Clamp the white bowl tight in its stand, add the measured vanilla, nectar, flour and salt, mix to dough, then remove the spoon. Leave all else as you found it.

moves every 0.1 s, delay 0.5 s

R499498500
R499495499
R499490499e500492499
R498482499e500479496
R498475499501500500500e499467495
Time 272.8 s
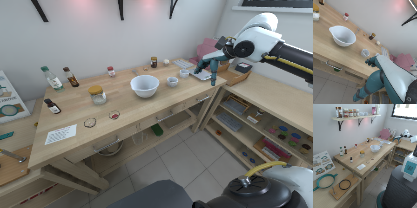C544 R556562364500600500461500592096t515488623i521606624m504606625r487607622l472604602e613535279 E477539

R498471499e496456492
R499469499e494451491
R499473500e496462495
R498478501e498472498
R498479501e499475499
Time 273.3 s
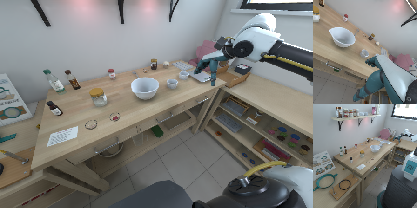C543 R555562365500600500461500592096t515488623i521606624m504606625r487607622l472604602e612534279 E477539

R499478500e499474499
R499478500e499475499
R498480500e499478500
R498481500e500480501
R498480500e500480501
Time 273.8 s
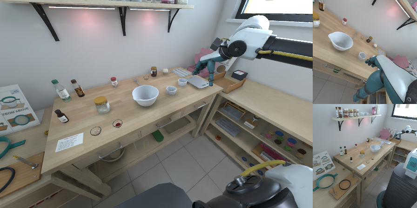C541 R553561369500600500461499592096t515488623i521606624m504606625r487607622l472604602e608524279 E477539

R499479500e500479501
R499480500e500480501
R498484500e502485502
R498490500500500500500e505494504
Re506502504
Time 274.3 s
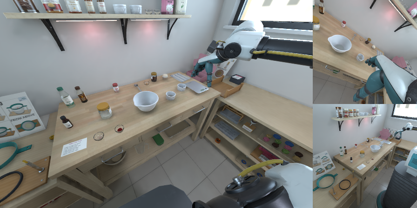C540 R552562371500600500461500592096t515488623i521606624m504606625r487607622l472604602e605520280 E477539

hold
hold
hold
hold
E502500
